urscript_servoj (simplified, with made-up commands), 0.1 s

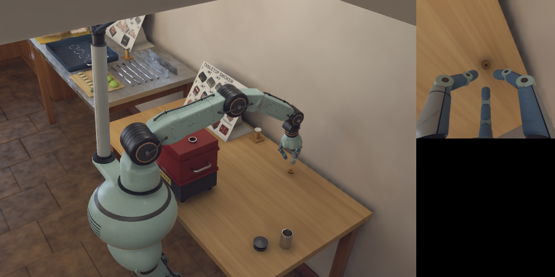R joints 7 67 50 3 49 53, 702 -84 96, 15 0 -99, 47 -88 7, 34, tips 0 -24 146, 22 13 147, -21 13 146. Torso joints 311. Base. Camera -535 -1106 1301, 48 66 -58, 81 -58 2
servoj([0.1248, 1.1721, 0.8797, 0.0443, 0.8488, 0.9270])
rq_move(194)
set_thumb([0.000, -0.024, 0.146])
set_index([0.022, 0.013, 0.147])
set_middle([-0.021, 0.013, 0.146])
set_torso([0.311])
set_base([0.000, 0.000, 0.0000])

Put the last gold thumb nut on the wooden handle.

servoj([0.1230, 1.2757, 0.7445, 0.0377, 0.8635, 0.9085])
